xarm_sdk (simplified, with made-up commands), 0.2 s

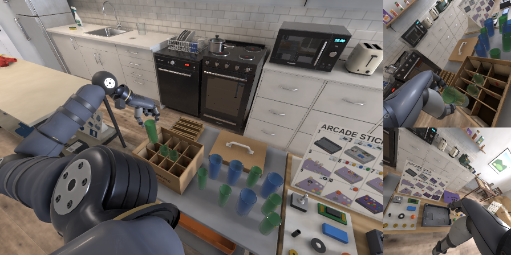R 451 -217 1270, 0 0 -100, 100 0 0, 96, tips 15 -12 123, 21 106 124, 4 106 125, -13 107 122, -28 104 102. L 256 584 1043, 0 0 -100, -99 12 0, 23, tips 15 -21 124, 15 -73 125, 7 -45 62, -10 -43 56, -22 -42 51. Base. Head 54 42. Camera 99 68 1475, 43 60 -67, 81 -58 0
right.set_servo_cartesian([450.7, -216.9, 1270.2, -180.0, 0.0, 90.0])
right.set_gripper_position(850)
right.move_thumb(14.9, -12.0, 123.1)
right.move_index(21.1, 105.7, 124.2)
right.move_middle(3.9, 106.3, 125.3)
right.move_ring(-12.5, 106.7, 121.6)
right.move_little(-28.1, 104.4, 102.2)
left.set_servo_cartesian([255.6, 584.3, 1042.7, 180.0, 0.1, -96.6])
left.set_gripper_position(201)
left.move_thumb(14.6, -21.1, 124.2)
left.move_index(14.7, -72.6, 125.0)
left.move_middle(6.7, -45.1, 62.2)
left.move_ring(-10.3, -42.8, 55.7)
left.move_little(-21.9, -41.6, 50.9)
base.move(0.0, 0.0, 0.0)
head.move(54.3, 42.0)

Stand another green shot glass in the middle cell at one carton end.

left.set_servo_cartesian([256.0, 586.5, 1018.6, 180.0, 0.1, -97.1])
left.set_gripper_position(67)
left.move_thumb(15.2, -35.0, 121.2)
left.move_index(16.5, -58.6, 122.1)
left.move_middle(6.7, -44.7, 63.0)
left.move_ring(-10.4, -43.0, 55.3)
left.move_little(-21.3, -41.1, 51.2)
head.move(54.2, 42.0)
